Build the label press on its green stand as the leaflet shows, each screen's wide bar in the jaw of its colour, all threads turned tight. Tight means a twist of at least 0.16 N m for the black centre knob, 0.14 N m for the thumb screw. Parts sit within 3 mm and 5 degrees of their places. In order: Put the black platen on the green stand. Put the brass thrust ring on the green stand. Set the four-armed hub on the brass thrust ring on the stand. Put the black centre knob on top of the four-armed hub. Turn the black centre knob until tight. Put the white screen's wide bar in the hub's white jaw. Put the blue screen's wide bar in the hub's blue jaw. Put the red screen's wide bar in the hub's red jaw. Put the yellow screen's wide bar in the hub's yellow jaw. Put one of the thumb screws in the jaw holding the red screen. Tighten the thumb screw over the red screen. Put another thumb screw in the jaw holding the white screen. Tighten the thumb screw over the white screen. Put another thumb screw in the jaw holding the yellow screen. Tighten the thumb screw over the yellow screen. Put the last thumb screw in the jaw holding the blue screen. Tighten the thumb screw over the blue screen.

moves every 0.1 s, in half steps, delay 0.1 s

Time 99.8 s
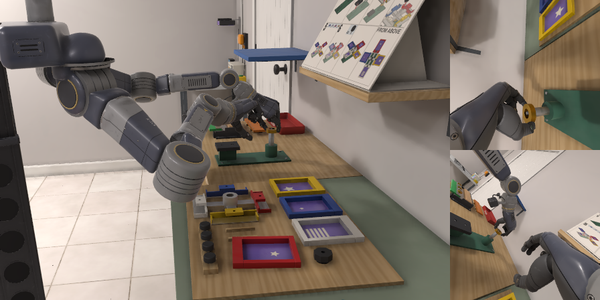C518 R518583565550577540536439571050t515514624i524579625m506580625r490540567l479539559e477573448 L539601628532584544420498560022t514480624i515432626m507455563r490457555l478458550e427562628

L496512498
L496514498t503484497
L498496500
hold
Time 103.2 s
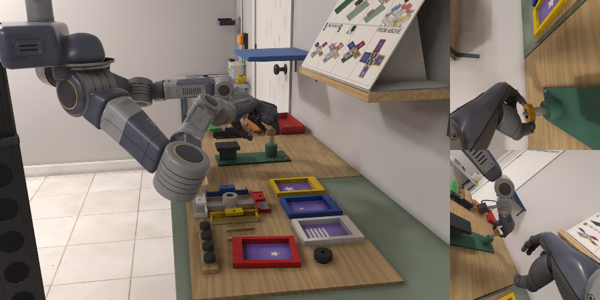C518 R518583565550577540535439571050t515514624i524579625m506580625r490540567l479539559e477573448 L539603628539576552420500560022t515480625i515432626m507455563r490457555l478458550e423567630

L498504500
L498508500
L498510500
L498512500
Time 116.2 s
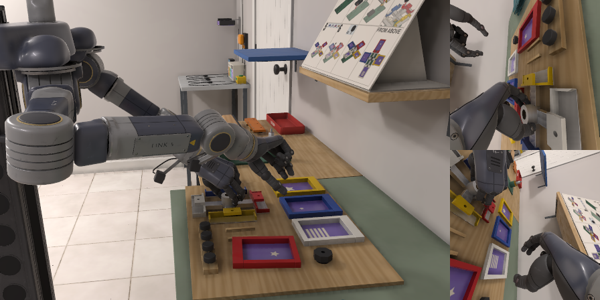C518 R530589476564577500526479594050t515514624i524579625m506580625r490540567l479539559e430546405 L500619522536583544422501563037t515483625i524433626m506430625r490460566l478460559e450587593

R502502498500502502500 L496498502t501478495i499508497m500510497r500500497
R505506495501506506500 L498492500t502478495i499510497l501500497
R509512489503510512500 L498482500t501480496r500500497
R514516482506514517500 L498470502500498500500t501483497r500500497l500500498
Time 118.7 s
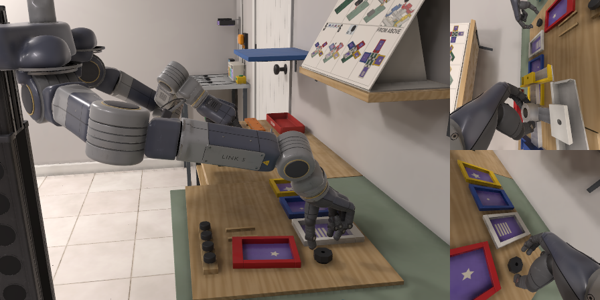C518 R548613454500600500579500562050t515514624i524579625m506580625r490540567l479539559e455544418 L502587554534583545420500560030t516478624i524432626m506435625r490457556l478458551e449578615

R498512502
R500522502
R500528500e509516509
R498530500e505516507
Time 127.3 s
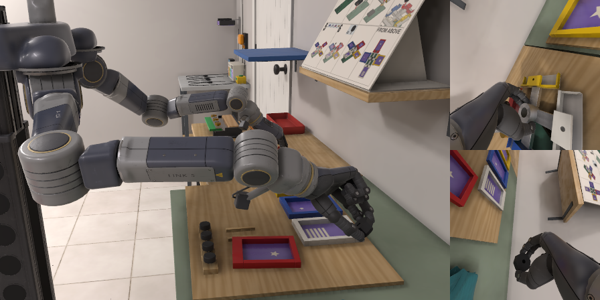C518 R556588420566571474548487587031t515523624i524569625m506569625r490543556l478542551e434555408 L537620614502595530401499512036t515480625i523427626m506431625r490460566l479461559e437582626

Lt501485497i499509498m500506498r500500497l501500497
L498498500500500500500t500483497i499510498m499507498r500500497l501499498
L498496500t501480495i499511498m499509497l501499498
L498492502498500500500t501478494i499512497m499510496r500500497l500500498
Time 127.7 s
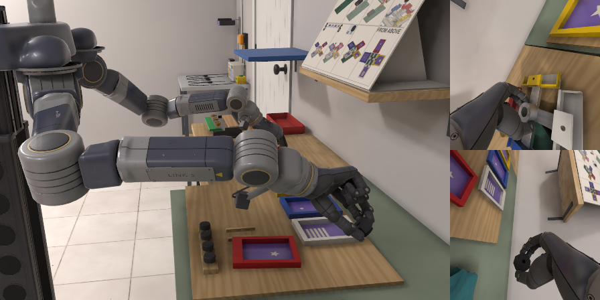C518 R555588420566571474548487587031t515523624i524569625m506569625r490543556l478542551e434555408 L537620614502595530401499511033t516478624i523428625m506432625r490460562l479460556e437582626

L498486504494500501500l500500498
L499478506492500499500t501478494i499513497m500511496r500499497l500500498
L499472506492500499500r500499497l500499498
L498468504494500499500
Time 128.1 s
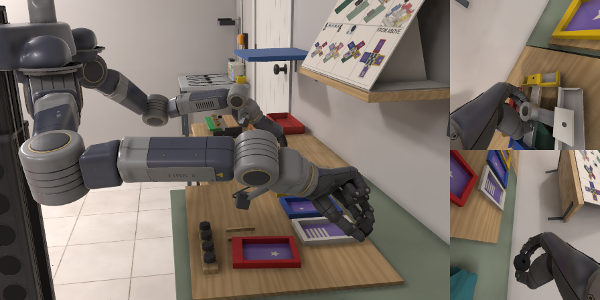C518 R556588420566571474548487587031t515523624i524569625m506569625r490543556l478542551e434555408 L537617615502597526401499511030t515476624i523429625m506433624r490459559l479460553e437582627

L498464502
L498458500i499513497m500510497r500499499l500499499
L498458500
L498458500e511476509
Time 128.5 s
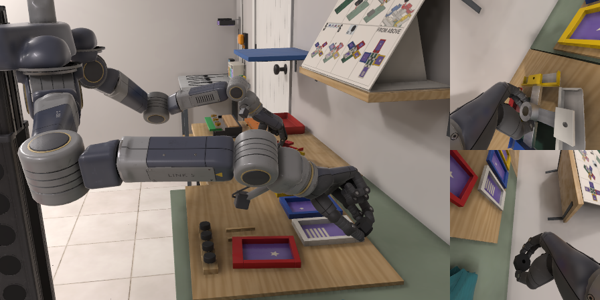C518 R556588420566571474548487587031t515523624i524569625m506569625r490543556l478542551e434555408 L537610615502597524401500511030t515476624i524429625m506434625r490459557l478458552e438579628

L498456500r499499499
L498452500
L498450498
L498446500
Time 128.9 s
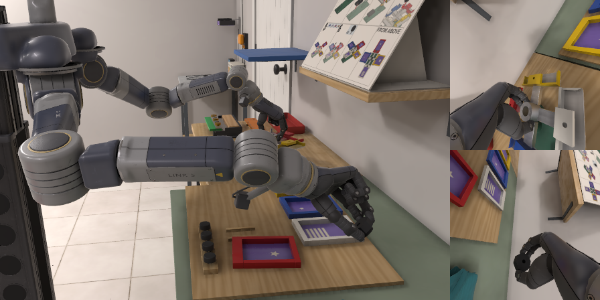C518 R556588420566571474548487587031t515523624i524569625m506569625r490543556l478542551e434555408 L537601615502597524401500511030t515476624i524429626m507434625r490458556l478458551e440574629

L496452500
L496460500
L496474500
L498486502
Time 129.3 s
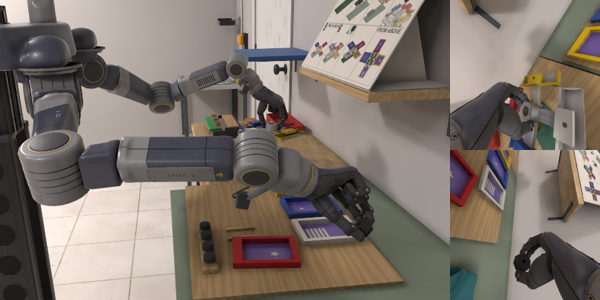C518 R556588420566571474548487587031t515523624i524569625m506569625r490543556l478542551e434555408 L537592615503597524401500511030t515476624i524429626m507434625r489458556l478458551e442571630

hold
Lt503478494r500499500
hold
hold
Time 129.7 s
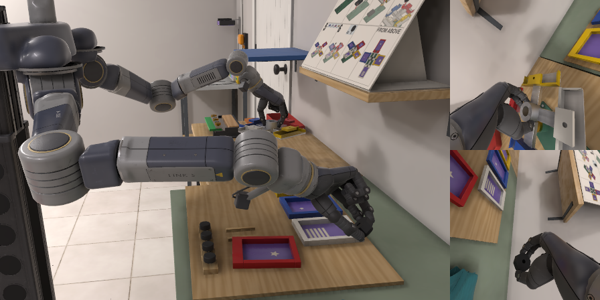C518 R556588420566571474548487587031t515523624i524569625m506569625r490543556l478542551e434555408 L538592615502597524401500511030t515476624i524429626m507434625r490457556l478458551e442570630

hold
L496498500
hold
L496496500
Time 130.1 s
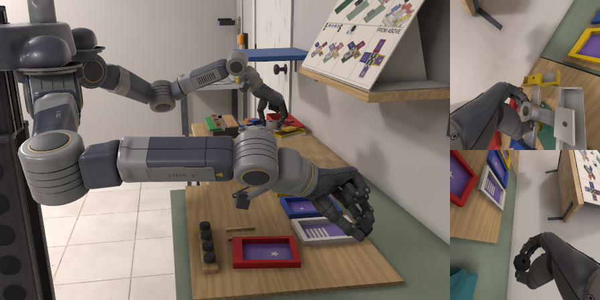C518 R556588420566571474548487587031t515523624i524569625m506569625r490543556l478542551e434555408 L537592615502597524401500511030t515476624i524429626m507434625r490457556l478458551e442571630

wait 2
L497496508500510500500
L498496518500520500500
L499496528500528498500
L502494530500532498500e490490515
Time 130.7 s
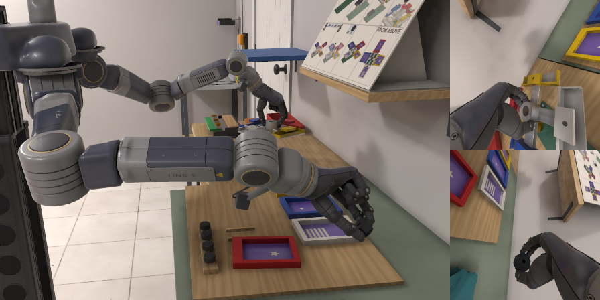C518 R556588420566571474548487587031t515523624i524569625m506569625r490543556l478542551e434555408 L538592617505597524402499521030t515476624i524429626m507434625r490457556l478458551e440571632

L500496534500534498500
L502496532500536498500
L502496534500536500500
L502494532500536498500
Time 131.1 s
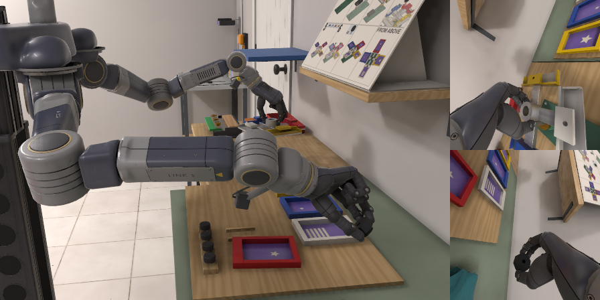C518 R556588420566571474548487587031t515523624i524569625m506569625r490543556l478542551e434555408 L539592624512597522411500546030t515476624i524429626m507434625r490457556l478458551e439568634

L499500526500530498500
L498506520502522498500
L499508510502512500500
L498510502500504500500
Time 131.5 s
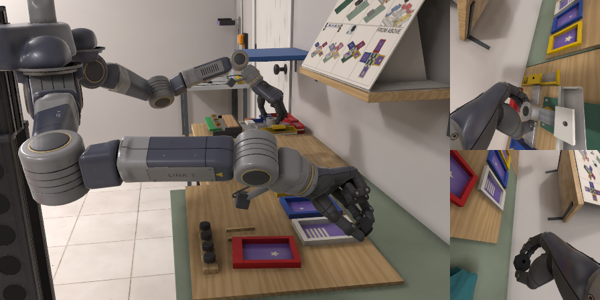C518 R556588420566571474548487587031t515523624i524569625m506569625r490543556l478542551e434555408 L540593630517597520422501562030t515476624i524429626m507434625r490457556l478458551e440567634

L496506498
hold
hold
hold
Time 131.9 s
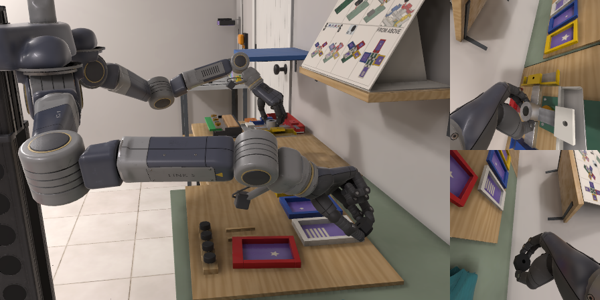C518 R556588420566571474548487587031t515523624i524569625m506569625r490543556l478542551e434555408 L539595630517597519422501563030t515476624i524429626m507434625r490457556l478458551e439568634

L498502500
L498506500500502500500
L498508498
L496506498
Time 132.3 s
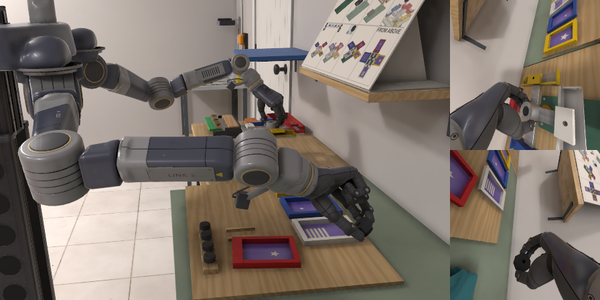C518 R556588420566571474548487587031t515523624i524569625m506569625r490543556l478542551e434555408 L540597630517597519423501564030t515476624i524429626m507434625r490457556l478458551e439569633

L496506500
L496506500
L498508500
L498508500
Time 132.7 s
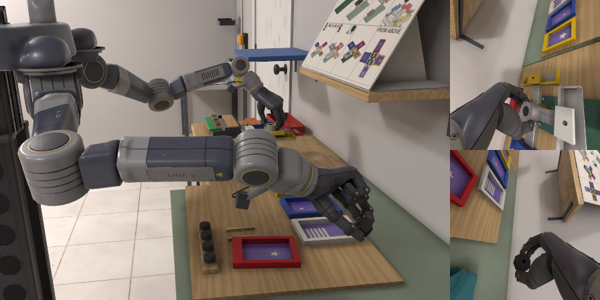C518 R555588420566571474548487587031t515523624i524569625m506569625r490543556l478542551e434555408 L539599630517597519423501564029t516476624i524429626m507434625r490457556l478458551e439570633

L498508500
L496508500
Rt500513497i499492498m500496499 L496508500
L498508500
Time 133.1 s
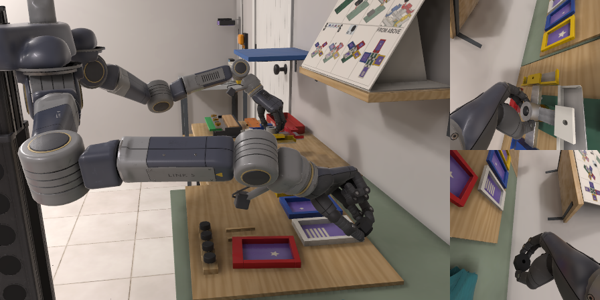C518 R556588420566571474548487587031t515523624i524569625m506569625r490543556l478542551e434555408 L539602630517597519423501564029t516476624i524429626m507434625r490457556l478458551e439571633

L498508500
L498506500t502478494i498514496m499508497
L498508500
L498508500
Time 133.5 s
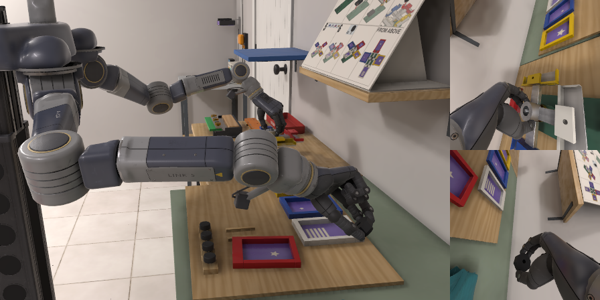C518 R555588420566571474548487587031t514523624i524569625m506569625r490543556l478542551e434555408 L540604630517597519423501564029t516476624i524430625m506435625r490457556l478458551e438572632

L498508500
L498508500
Rt503513497 L498506500
hold
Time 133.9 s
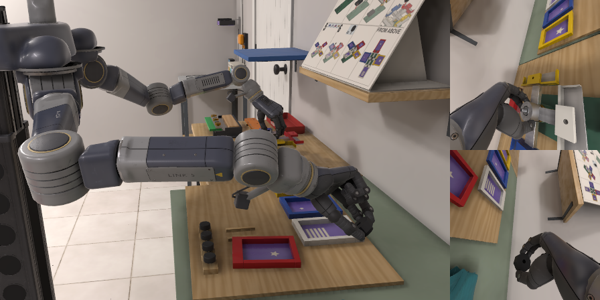C518 R555588420566571474548487587031t514523624i524569625m506569625r490543556l478542551e434555408 L540606630517597519423501564029t516476624i524430625m506435625r490457556l478458551e438573632

R498498500
hold
hold
R490498503
R480498504 L498504500502500500500t501483496i499510498m500505498
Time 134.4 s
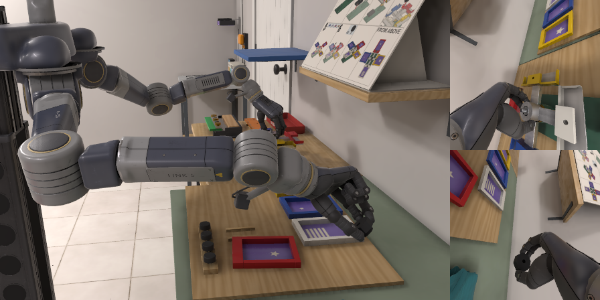C518 R555588420566571474548487587031t515523624i524569625m506569625r490543556l478542551e433555408 L540606630517597519423501564029t516476624i524430625m506435625r490457556l478458551e438573632

R466498506500500502500 Lt500494499i499503499m500502499e498496502
R457498507500502504500 L496502500500500500500t500501500i500499500m500499500
R453498508500502504500 L498500502t501502500i500498500m500498500
R453498508500500504500e462484488 L498496502t501503500i500497500m500497500
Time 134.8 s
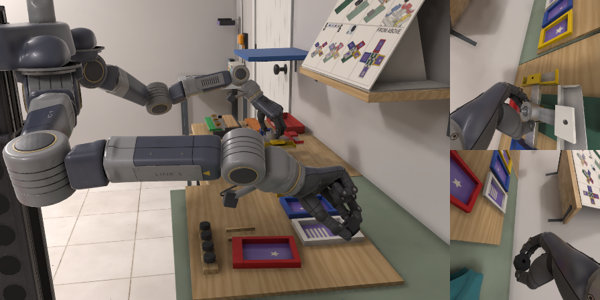C518 R548588421565572474549487586031t516523624i524570625m506569625r490543556l478542551e426554405 L539606630517596520423501564032t515478624i524428625m506434625r490457556l478458551e438573632

R463498507e471484491 L498486500t500504500i500496500m500496500
R474498505500500502500e483494496 L496476500t500506500i500494500m500491500r500502503l501502502
L496462500t500504500i500497500r500501503l500501503
R496498500 L498452498t500494500i500505500m501503501r500502509l501502508
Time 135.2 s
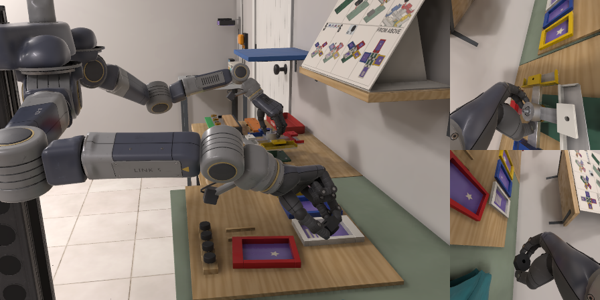C518 R541588422563573474549488586031t516523624i524570625m506569625r490543556l478542551e421552404 L539603630517597520423500564043t515483624i524423625m506427625r490458558l478459552e438571633

L493444489498498496500t500493500i500505500m501504501
L487442475493494493500i500505500m500504500
L477442460488490487500t499496500i500505500m500503500
L469448445486488482500t500496499i500503500m500504499
